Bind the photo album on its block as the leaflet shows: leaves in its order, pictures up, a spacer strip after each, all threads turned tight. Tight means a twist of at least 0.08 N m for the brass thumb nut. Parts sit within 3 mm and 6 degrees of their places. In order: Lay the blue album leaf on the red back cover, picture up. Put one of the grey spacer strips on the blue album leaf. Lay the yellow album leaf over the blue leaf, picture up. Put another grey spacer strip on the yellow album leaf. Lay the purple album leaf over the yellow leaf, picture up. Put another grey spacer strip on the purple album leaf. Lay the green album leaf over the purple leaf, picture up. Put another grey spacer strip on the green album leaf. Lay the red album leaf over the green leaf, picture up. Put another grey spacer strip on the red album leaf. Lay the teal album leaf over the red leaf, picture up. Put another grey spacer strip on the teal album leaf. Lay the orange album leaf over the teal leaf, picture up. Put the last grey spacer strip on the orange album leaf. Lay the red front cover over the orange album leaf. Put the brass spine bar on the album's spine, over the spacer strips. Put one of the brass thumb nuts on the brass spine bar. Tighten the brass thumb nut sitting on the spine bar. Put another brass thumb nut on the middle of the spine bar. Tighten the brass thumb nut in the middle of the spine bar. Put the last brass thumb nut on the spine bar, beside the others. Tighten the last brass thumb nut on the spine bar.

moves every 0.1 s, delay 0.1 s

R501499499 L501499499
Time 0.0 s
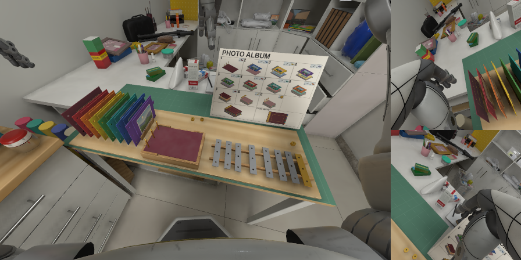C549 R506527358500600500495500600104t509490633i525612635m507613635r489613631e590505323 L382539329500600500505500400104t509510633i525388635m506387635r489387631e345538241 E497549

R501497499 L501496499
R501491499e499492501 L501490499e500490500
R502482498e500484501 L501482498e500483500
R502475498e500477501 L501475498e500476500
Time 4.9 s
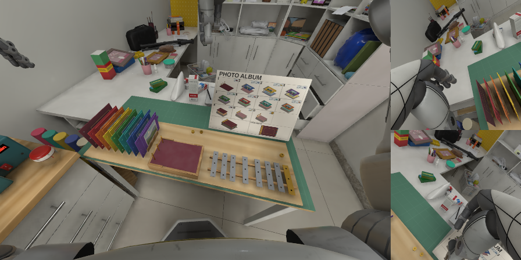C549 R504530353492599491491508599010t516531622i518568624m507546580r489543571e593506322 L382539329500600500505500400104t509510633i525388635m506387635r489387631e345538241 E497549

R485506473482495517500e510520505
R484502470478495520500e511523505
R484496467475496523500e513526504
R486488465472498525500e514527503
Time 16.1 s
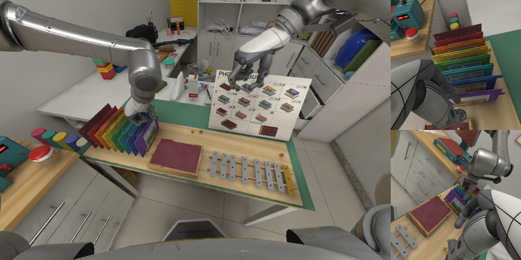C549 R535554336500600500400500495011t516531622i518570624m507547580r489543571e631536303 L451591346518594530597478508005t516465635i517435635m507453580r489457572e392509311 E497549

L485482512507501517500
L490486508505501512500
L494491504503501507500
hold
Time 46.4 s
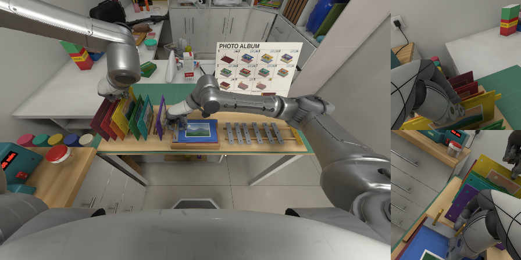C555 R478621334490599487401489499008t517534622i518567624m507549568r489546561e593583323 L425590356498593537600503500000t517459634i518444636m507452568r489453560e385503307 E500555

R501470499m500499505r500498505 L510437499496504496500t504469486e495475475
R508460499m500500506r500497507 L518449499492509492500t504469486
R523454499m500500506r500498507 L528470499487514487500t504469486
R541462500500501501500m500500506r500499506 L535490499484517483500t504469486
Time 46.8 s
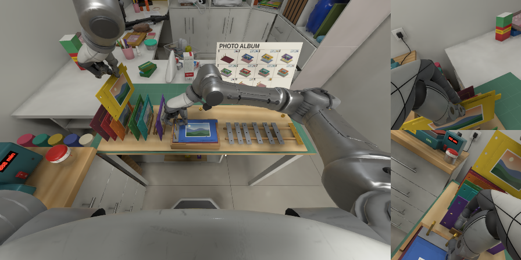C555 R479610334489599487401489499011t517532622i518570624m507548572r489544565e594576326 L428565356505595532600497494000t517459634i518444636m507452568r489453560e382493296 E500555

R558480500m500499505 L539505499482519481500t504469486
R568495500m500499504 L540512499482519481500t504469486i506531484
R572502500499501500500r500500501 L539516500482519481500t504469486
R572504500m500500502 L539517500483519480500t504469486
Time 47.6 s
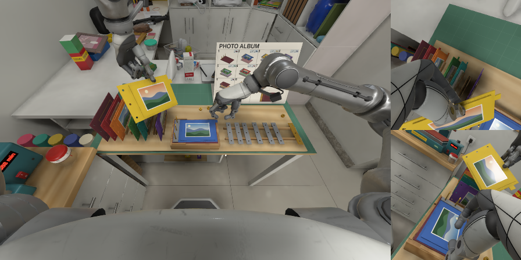C555 R528602335487599489401487502011t516531622i518570624m507547580r489543571e634563297 L461572353553579469570439464000t517459634i518444636m507452568r489453560e383507307 E500555

R570513501e526485457 L541521499482519480500t503469485
R569515500 L541522499482519480500t503469486
R569516500 L541523498482518480500t503469486
R569518500 L542525498482518480500t503469486
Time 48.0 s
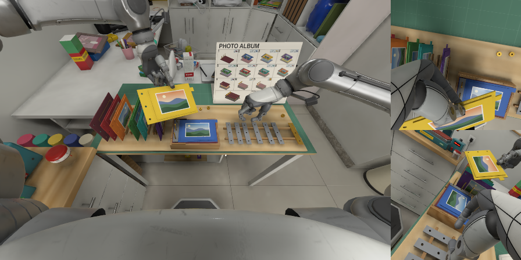C555 R556607335486598489401486502011t516531622i518570624m507547580r489543571e646557278 L478578352558552437541415467000t517458634i518444636m507452568r489453560e391522320 E500555

R569519500 L542528497482518480500t503469485
R564520500 L541531497483517481500t503469485
R555521500 L535533496485514484500t503469485
R541522499e501505494 L527533496489511488500t503469485e541543512
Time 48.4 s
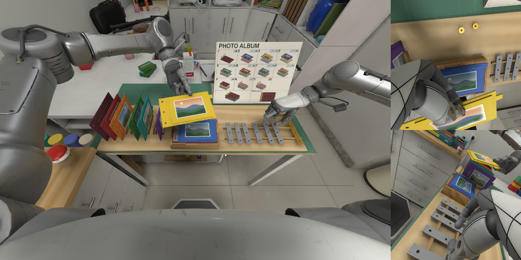C555 R584614336486598489401486502011t516531622i518570624m507547580r489543571e650553266 L495587351548518414510402484000t517459634i518444636m507452568r489453560e407543331 E500555

R527522499e500506500 L517530497493507492500t503469486e531532506
R515518498 L509523497496504495500t503469486e521523503
R506512499 L503517498t503469486
R502506499 L501509498t503469485
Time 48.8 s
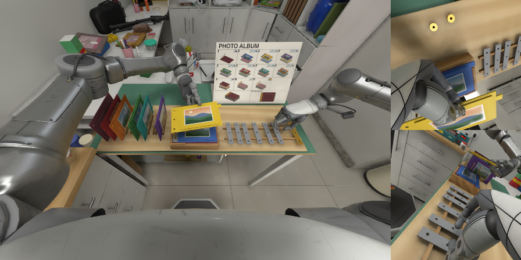C555 R596623336486598488401486502011t516531622i518570624m507547580r489543571e650555264 L503599350538502408495400496000t517458634i518444636m507452568r489453560e419558334 E500555

L499504498t503469485
R499500499 Lt503469485
L499499499t503469485
Lt503469486
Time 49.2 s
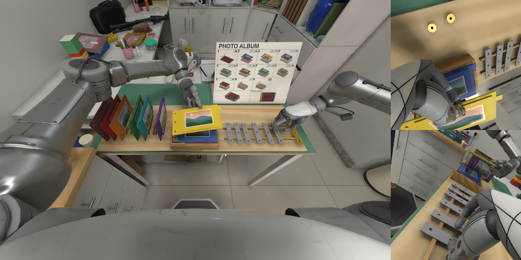C555 R597625336487598488401487502011t516531622i518570624m507547580r489543571e651556264 L503602349538502408495400496000t517458634i518444636m507452568r489453560e420560334 E500555

Lt503469486
Lt503469486
Lt503469485
Lt503469485
R498499498 L497500499499500500500t503469485
Lt503469485
R498498499 Lt503469486
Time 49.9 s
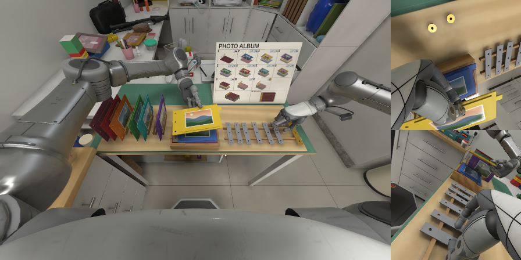C555 R597625336487598488401487502011t516531622i518570624m507547580r489543571e650556264 L503602350538501408495400496000t517458634i518444636m507452568r489453560e420560334 E500555

Lt503469486
Lt503469486
Lt503469485
Lt503469485
Lt503469485
Lt503469485
Lt503469486
Lt503469486
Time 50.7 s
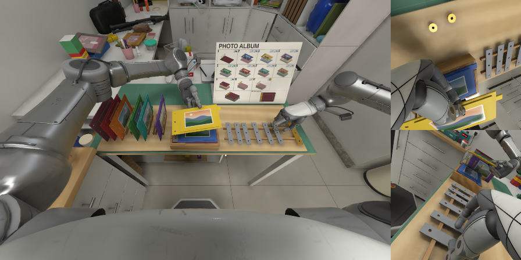C555 R597625336487598488401487502011t516531622i518570624m507547580r489543571e650556264 L503602350538501408495400497000t517458634i518444636m507452568r489453560e420560334 E500555

R500502499 L499500498500501500500t503469486
R500506499 L499503498500502500500t503469485
R499510499 L500505498501503501500t503469485
R499512499 L500506498501504501500t503469485
R499510499 L500506498501504501500t503469485
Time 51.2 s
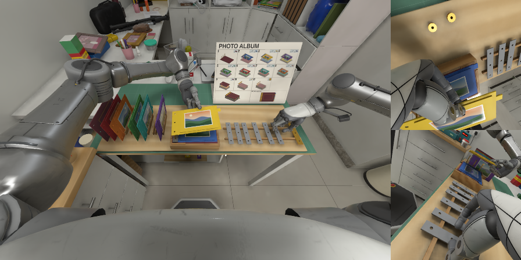C555 R597628336487598488401487502011t516531622i518570624m507547580r489543571e650557265 L503603349536502407496400497000t517459634i518444636m507452568r489453560e422560335 E500555

R500507499 L499506498500503501500t503469486
R499503499 L499506498500502500500t503469486
L499507499500501500500t503469486
L499506499t503469485
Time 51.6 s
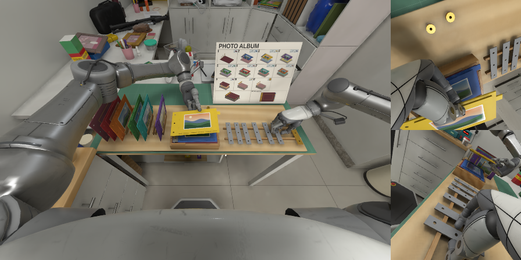C555 R597631336487598488401487502011t516531622i518570624m507547580r489543571e650560265 L503606349532502405496400496000t517458634i518444636m507452568r489453560e424561335 E500555

L499503499t503469485
L499501498t503469485
Lt503469485
Lt503469486
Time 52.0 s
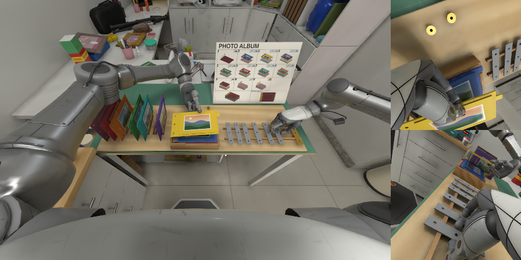C555 R597631336487598488401487502011t516531622i518570624m507547580r489543571e650560265 L503608349531502405497400496000t517458634i518444636m507452568r489453560e425562335 E500555

L499499499t503469486
Lt503469486
Lt503469485
Lt503469485
Lt503469485
Rt500501500i500498500 Lt503469485
Rt501505500i501495500 L499501499t503469486
Rt501504499i501496498m500500499 L500504499t503469486
Rt500501500i500499500m499500500 L500508499t503469486
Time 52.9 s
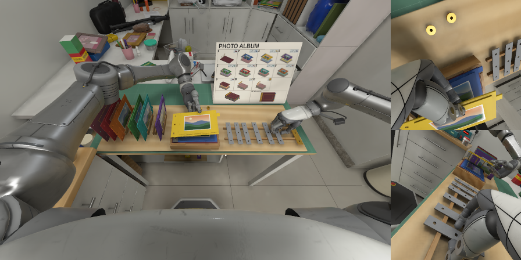C555 R597631336487598488401487502010t517532623i518569624m507547580r489543571e650560265 L503609349531502405497400496000t517458634i518444636m507452568r489453560e425563335 E500555

Rt500503499i500497499 L499511499t503469485
Rt500506499i500494499m500500498r500500498 L499513498t503469485
Ri501494498m500500497r500500497 L499514498t503469485
Rt500505499m500500496 L499512499t503469485
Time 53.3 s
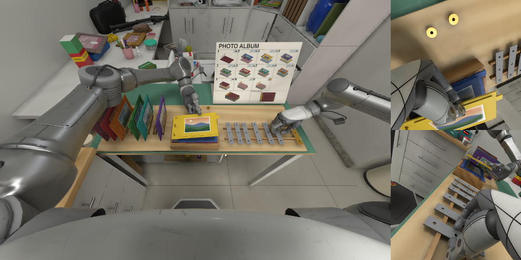C555 R597631336487598488401487502006t517535622i518567624m506547580r489543571e650560265 L503613349531502405497400497000t517459634i518444636m507452568r489453560e427565335 E500555

Rm500500497r500501497 L499509499t503469486
L500505498t503469486
Rm500500498r500501498 Lt503469485
Rm500500498r500501498 Lt503469485
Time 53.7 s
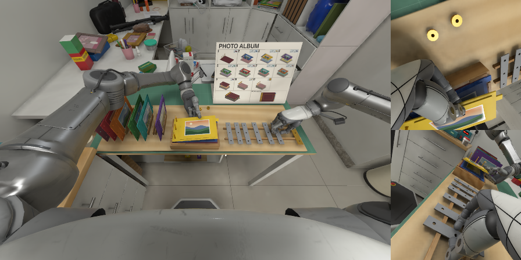C555 R597631336487598488401487502005t517535622i519566624m507547576r489544567e650560265 L503617349531502405497400496000t517458634i518444636m507452568r489453560e428568334 E500555

Rm500500498 L499499499t503469485
Rm500500498r500500498 Lt502472487i505529486
R500496499m500500498 Lt501487495i503514495
R500491499r500500498 L499498499t500501500i499500500
R499481499m500500498 Li499500500
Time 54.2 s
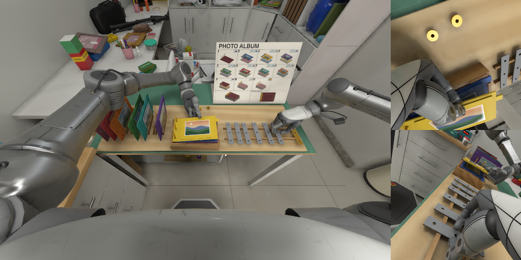C555 R597631336487598488401487502005t517535622i519566624m507547573r489545564e650559265 L503618349531502405497400496000t517458634i519443636m507452568r489453560e428568334 E500555

R498472499t500505498m500501498r500501498 L498498500t500501500i499500500
R496462499t500504499 L497498501i500499500
R492454499m500501499 L496498504t500501499i500499499
R480451499t500505498i501494497m500500499 L494498508t499505500i498491500m500501502r500501502
